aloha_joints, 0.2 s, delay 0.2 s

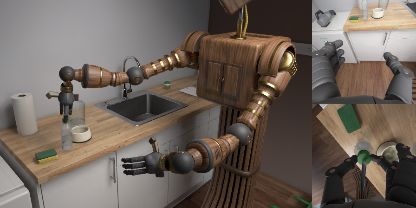R joints 62 27 38 11 -95 97, 708 -543 1101, 11 -7 -99, -48 -88 1, 25, tips 0 -22 144, 23 78 145, 0 21 146, -23 77 145. L joints 39 -5 58 62 -85 0, 684 -22 1079, 9 -91 -39, -99 -3 -17, 94, tips 0 57 145, 23 -55 147, 0 -55 147, -23 -55 147. Torso joints 904. Camera 1289 689 1697, -66 -66 -37, -71 70 2
[0.679, -0.080, 1.019, 1.088, -1.489, -0.006, 0.75, 0.000, 0.057, 0.145, 0.023, -0.055, 0.147, 0.000, -0.055, 0.147, -0.023, -0.055, 0.147, 1.076, 0.464, 0.665, 0.190, -1.651, 1.699, 0.20, 0.000, -0.022, 0.144, 0.023, 0.078, 0.145, 0.000, 0.021, 0.146, -0.023, 0.077, 0.145, 0.904]

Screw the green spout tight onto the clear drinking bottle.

[0.677, -0.078, 1.023, 1.090, -1.490, -0.005, 0.75, 0.000, 0.058, 0.145, 0.023, -0.056, 0.147, 0.000, -0.055, 0.147, -0.023, -0.055, 0.147, 1.048, 0.484, 0.677, 0.232, -1.578, 1.617, 0.08, 0.000, 0.001, 0.134, 0.023, 0.078, 0.145, 0.000, -0.015, 0.128, -0.023, 0.077, 0.146, 0.904]
